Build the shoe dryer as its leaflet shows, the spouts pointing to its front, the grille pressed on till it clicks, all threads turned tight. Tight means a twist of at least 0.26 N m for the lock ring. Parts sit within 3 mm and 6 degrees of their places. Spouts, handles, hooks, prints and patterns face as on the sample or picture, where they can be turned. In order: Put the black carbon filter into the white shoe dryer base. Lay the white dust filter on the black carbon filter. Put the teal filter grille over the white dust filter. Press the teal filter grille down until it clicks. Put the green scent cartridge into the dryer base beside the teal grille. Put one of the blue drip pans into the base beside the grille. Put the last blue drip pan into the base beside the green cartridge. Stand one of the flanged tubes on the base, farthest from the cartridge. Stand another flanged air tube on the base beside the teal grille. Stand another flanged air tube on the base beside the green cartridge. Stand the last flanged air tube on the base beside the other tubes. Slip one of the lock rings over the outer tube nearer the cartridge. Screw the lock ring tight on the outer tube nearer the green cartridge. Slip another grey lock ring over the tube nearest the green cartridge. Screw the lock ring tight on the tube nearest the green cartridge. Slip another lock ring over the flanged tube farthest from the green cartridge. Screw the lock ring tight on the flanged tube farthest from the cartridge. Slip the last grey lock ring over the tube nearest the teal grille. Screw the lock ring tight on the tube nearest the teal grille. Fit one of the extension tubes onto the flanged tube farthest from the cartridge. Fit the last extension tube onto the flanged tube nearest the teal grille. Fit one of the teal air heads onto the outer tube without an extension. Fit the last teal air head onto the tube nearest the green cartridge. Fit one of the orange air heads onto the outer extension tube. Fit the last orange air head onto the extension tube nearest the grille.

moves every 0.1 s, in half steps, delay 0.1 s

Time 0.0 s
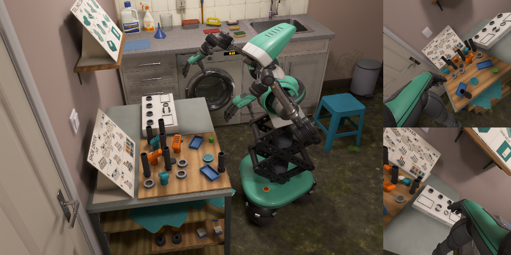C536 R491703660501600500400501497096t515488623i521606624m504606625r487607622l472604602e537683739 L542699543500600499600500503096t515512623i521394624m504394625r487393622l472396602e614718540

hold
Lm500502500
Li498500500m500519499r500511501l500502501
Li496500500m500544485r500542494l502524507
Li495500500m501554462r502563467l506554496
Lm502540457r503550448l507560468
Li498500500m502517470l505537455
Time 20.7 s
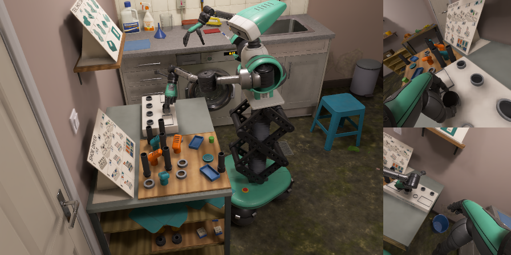C536 R490690747502598480401500489096t515488623i521606624m504606625r487607622l472604602e584675794 L444753664475597499497501600023t516481624i515430625m506456568r490459561l479460555e507696625

L500506500
L501508502
L500508500
L500510500
L500510500
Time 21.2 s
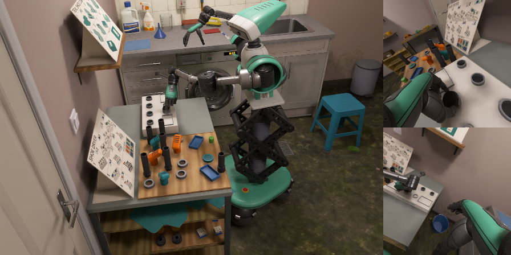C536 R490690747502598480401500489096t515488623i521606624m504606625r487607622l472604602e583675794 L444755664475597498497501600023t516481624i515430625m506456568r490459561l479460555e507697625

L500512500
L500512500
L500512500
L502510499
L502510499
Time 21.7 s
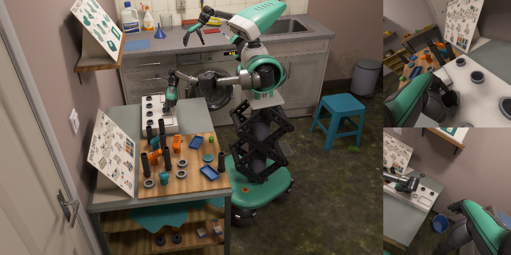C536 R490690747502598480401500489096t515488623i521606624m504606625r487607622l472604602e583675794 L444758664475597498497501600023t516481624i515430625m506456568r490459561l479460555e508699625

L500510500
L500510500
L500506500
L500500500
hold
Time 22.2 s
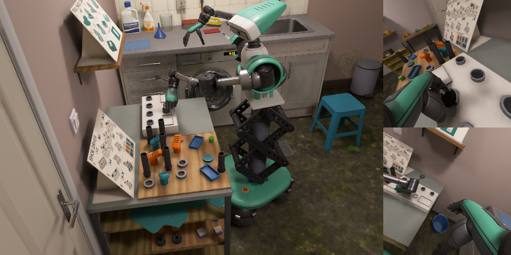C536 R490690747502598480401500489096t515488623i521606624m504606625r487607622l472604602e583675794 L444760664475597498497501600022t516481624i515430625m506456568r490459561l479460555e508700626

hold
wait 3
L502500499t500495500
L502498499t500498500i501503500
Lt499500500i500499500
L500498500t500501500
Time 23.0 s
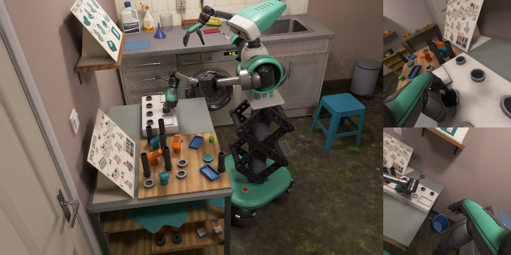C536 R490690747502598480401500489096t515488623i521606624m504606625r487607622l472604602e583675794 L445760664475597498497501600023t516481624i515430626m506456568r490459561l479460555e508700625

Lt500502500i500498500
Lt500502500i500498500
L500494500t500503500i500497500
L500476500500502500500t500508500i500490500m500500502r500500502l500500502
L497454500500506500500t500501500i500497500m500500504r500501503
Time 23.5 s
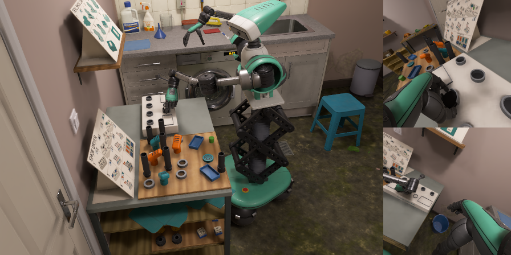C536 R490690747502598480401500489096t515488623i521606624m504606625r487607622l472604602e583675794 L445759664475597498497501600028t516485624i515426626m506456568r490459561l479460555e508700626

L488436494500518497500t499504500i500494500m500500505r500501504
L476428491499530496500i500496500l500500502
L460430482499536496500
L446440478499538496500t500501500m500500501r500500501
L436454470499540496500l500501501e495464474
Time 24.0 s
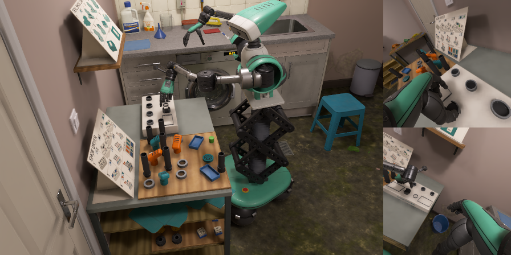C536 R490690747502598480401500489096t515488623i521606624m504606625r487607622l472604602e584675794 L439743662478597503519501598037t515490624i515417626m506456574r491460565l478460558e506692619

L430464462499540496500l501501501
L428472456499540496500
L430480452498540497500l500500501
L432486445498540497500
L434492441498538497500
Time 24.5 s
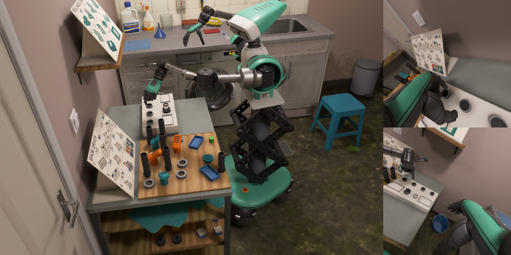C536 R490690747502598480401500489096t515488623i521606624m504606625r487607622l472604602e584675794 L421736652484598508552501585038t515490624i515417626m506457574r491460566l479461559e506686612

L440496435498538497500
L446502433498540497500
L454504427499540498500
L460508422497538500500e505502456
L469512418496538498500
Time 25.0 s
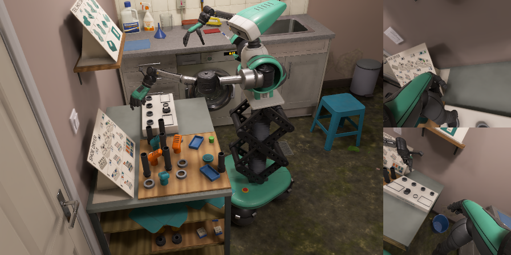C536 R490690747502598480401500489096t515488623i521606624m504606625r487607622l472604602e584675794 L407735636491599511578500562038t515490624i515417626m506457574r491460566l478461560e506686605

L478514417496540498500
L489516418496540498500
L498518417496538498500
L509518418496538498500
L518520420496540498500
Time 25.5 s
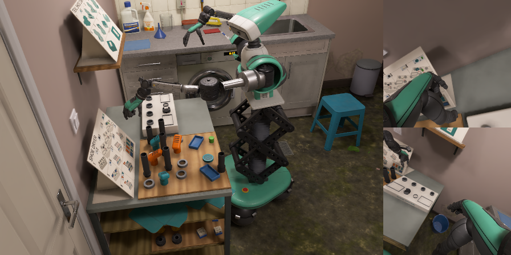C536 R490690747502598480401500489096t515488623i521606624m504606625r487607622l472604602e584675794 L403739614497600509595500532038t515490624i515417626m506457574r491460566l478461560e509689592

L525520422497540500500
L531522425497540500500e534512435
L538524427494538499500
L543526431494538499500
L550528436496540498500
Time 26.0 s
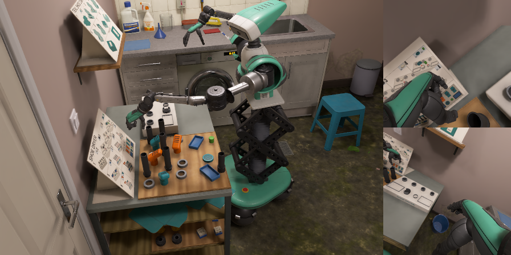C536 R490690747502598480401500489096t515488623i521606624m504606625r487607622l472604602e584675794 L410745595500600506600500497038t515490624i515417626m506457574r491460566l478461560e517693575

L552528439497540500500
L553532444496540501500
L555538447496540501500
L554546455494540499500
L549554462496538501500
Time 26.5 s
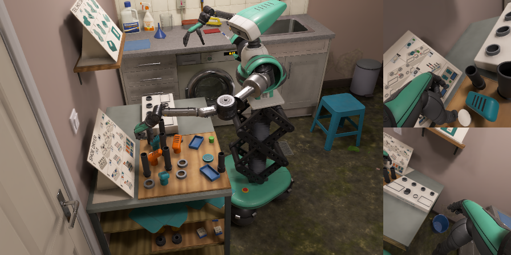C536 R490690747502598480401500489096t515488623i521606624m504606625r487607622l472604602e584675794 L423753580500600502593500462038t515490624i515417626m506457574r491460566l478461560e528698563

L535560474497532500500
L521560485497524500500
L508540497
L503516500500504500500
hold
